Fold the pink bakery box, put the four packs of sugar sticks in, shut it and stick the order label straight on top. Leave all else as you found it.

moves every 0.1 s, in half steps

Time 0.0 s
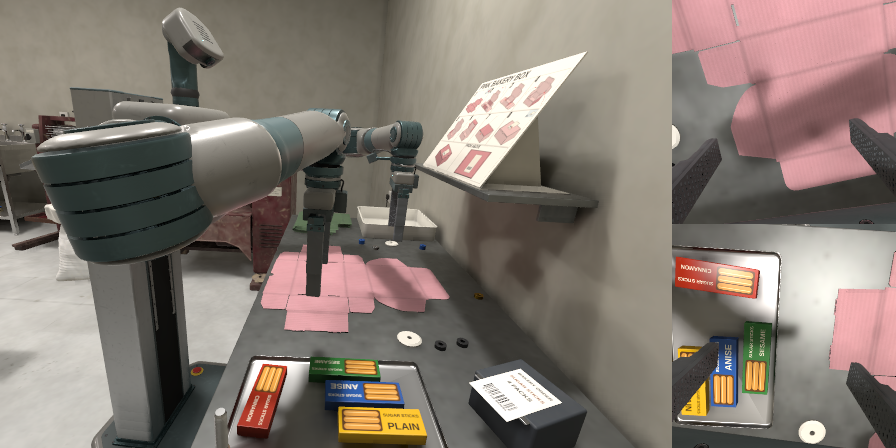C516 R495568389500600500507500600128e458513314 L545568466500600500507500600128e516510546

R498498502 L498498502
R498494502 L498496502
R498488502e502490500 L498488502e500490498
R498476502e502480502 L498476502e502480496
R498464502e502466502 L498462502e500468500
R498452502e504458502 L496454502e500460498
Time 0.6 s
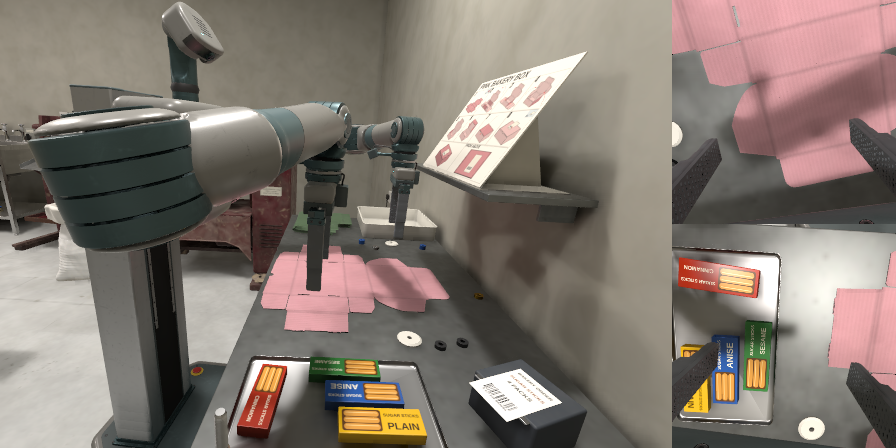C516 R495565389500600500507500600128e458510314 L546565466500600500507500600128e516506546

R498444502e504452502 L496444502e500452498
R498438502e504448502 L498440502e500448496
R498446502e504454502 L498446502e500454498
R496448502e504454502 L498448502e502454498
R498450502e504452502 L498450502e502454498
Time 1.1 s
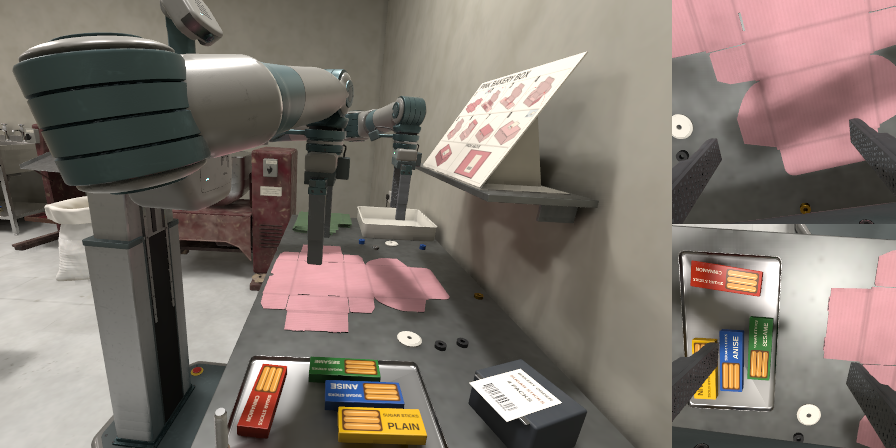C516 R495552389500600500507500600128e458499314 L545552466500600500507500600128e516495546

R498444502e502448502 L498444502e502448498
R498444502e502448502 L498444502e502448498
R496444502e502448502 L498444502e500448498
R496452502e502456502 L498452502e502456498
R498452502e502456502 L498454502e502458498
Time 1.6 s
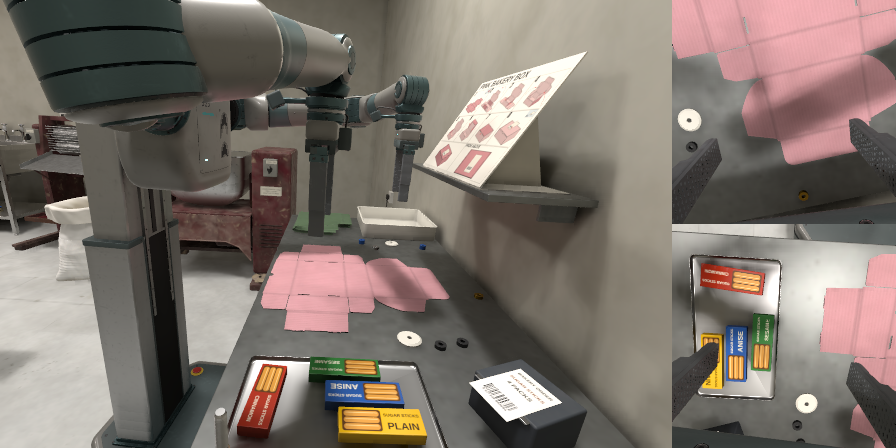C516 R495540389500600500507500600128e458487314 L546540466500600500507500600128e516483546

R498450502e504454502 L498452502e502454498
R498446502e504448502 L498446502e500448498
R496446502e502448502 L496444502e500448498
R498450502e504454502 L496450502e500456498
R498450502e504456502 L496452502e502458498
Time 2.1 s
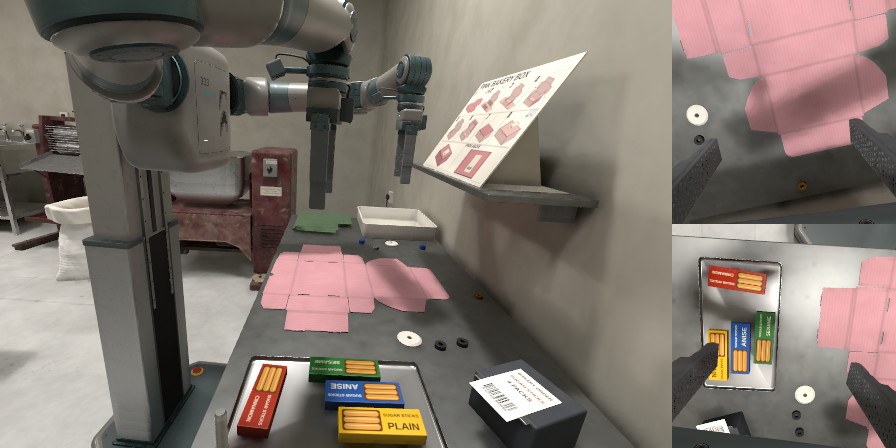C516 R495529389500600500507500600128e458475314 L545529466500600500507500600128e516471546

R498448502e504452502 L498450502e502454498
R498446504e504448502 L498444502e500448498
R496450504e502450502 L498448502e502450498
R496452502e502452502 L498452502e502454498
R498458502e502456500 L498460502e502458498
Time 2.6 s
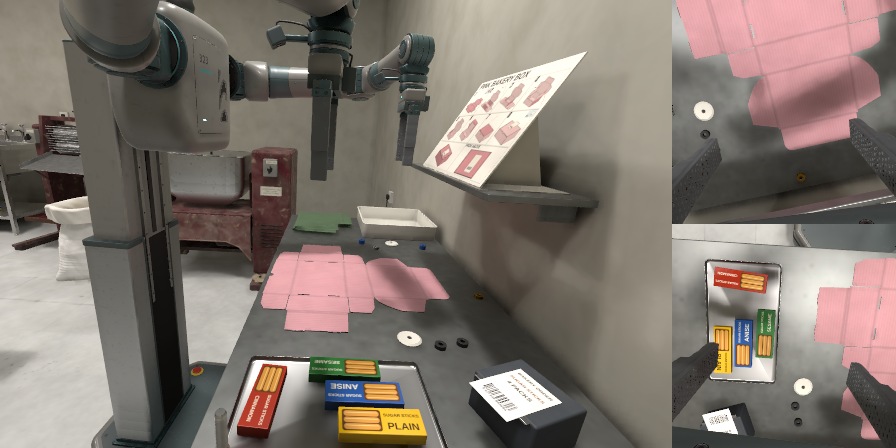C516 R495518389500600500507500600128e458464314 L546518466500600500507500600128e516460546

R498468502e502468502 L498470502e502470496
R498482502e502482502 L496482502e500484500
hold
hold
hold
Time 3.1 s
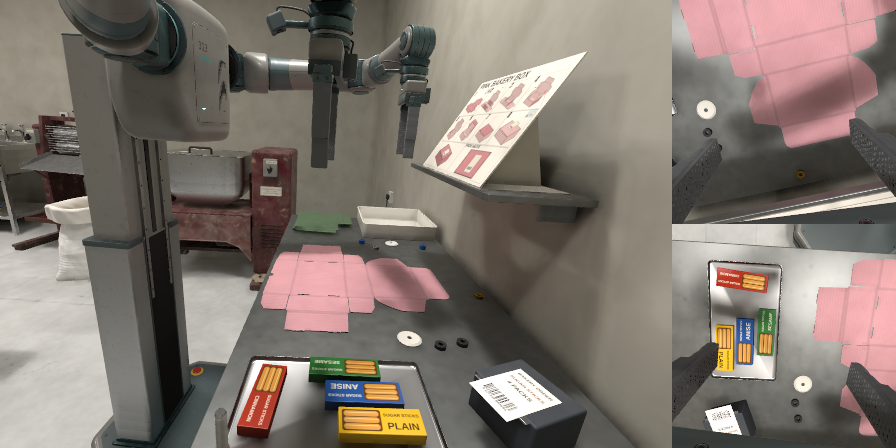C516 R495514389500600500507500600128e458459314 L545514466500600500507500600128e516456546

B498500506
B492499521
B485498536
B482498541
L492494506 B485499535
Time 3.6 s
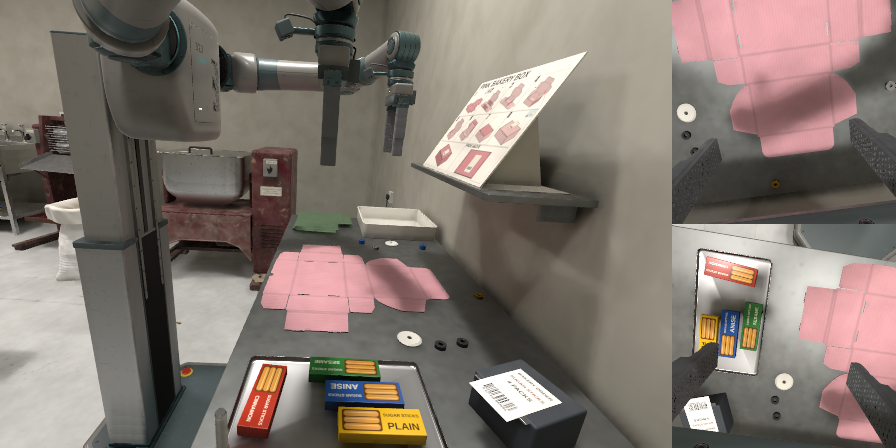C516 R496514400500600500496500600128e467459320 L538514483500600500496500600128e503455557

B492500519
hold
hold
hold
hold
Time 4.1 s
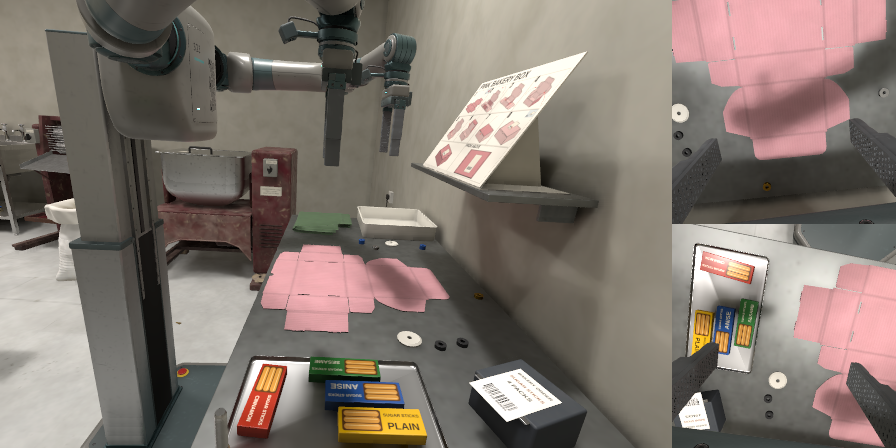C516 R497515402499600500495500600128e470459323 L538515485499600500494500600128e498456560

hold
hold
hold
hold
hold
